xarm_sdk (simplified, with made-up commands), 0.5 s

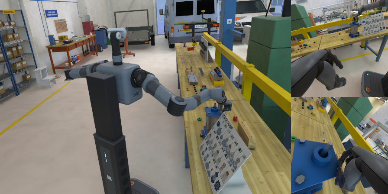R 444 -586 221, 6 -1 -100, 98 -18 6, 1, tips 17 32 107, 25 56 108, 6 44 71, -13 40 63. L 334 382 283, -33 -27 -91, -65 76 0, 15, tips 17 -24 124, 25 -69 125, 6 -44 75, -13 -40 67. Base. Camera -907 -1045 933, 70 60 -38, 63 -77 -7
right.set_servo_cartesian([443.6, -585.7, 221.2, 176.6, 0.2, 79.5])
right.set_gripper_position(10)
right.move_thumb(16.8, 32.4, 107.2)
right.move_index(24.8, 56.0, 108.4)
right.move_middle(5.6, 44.0, 71.1)
right.move_ring(-13.2, 40.3, 62.7)
left.set_servo_cartesian([334.1, 381.6, 283.1, 179.8, -25.2, -139.6])
left.set_gripper_position(136)
left.move_thumb(16.6, -24.3, 123.5)
left.move_index(25.5, -68.6, 125.3)
left.move_middle(5.6, -43.8, 74.8)
left.move_ring(-13.1, -40.1, 67.2)
base.move(0.0, 0.0, 0.0)

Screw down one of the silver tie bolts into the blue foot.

right.set_servo_cartesian([439.4, -584.8, 222.8, 175.9, -0.2, 36.9])
right.set_gripper_position(26)
right.move_thumb(16.6, 30.0, 106.6)
right.move_index(24.8, 57.5, 108.1)
right.move_middle(5.6, 44.1, 71.1)
left.set_servo_cartesian([334.4, 380.6, 283.2, 179.8, -25.1, -139.6])
left.set_gripper_position(139)
left.move_thumb(16.7, -24.3, 123.5)
left.move_index(25.1, -68.7, 125.3)
left.move_middle(5.6, -43.3, 75.0)
left.move_ring(-13.1, -39.9, 67.3)
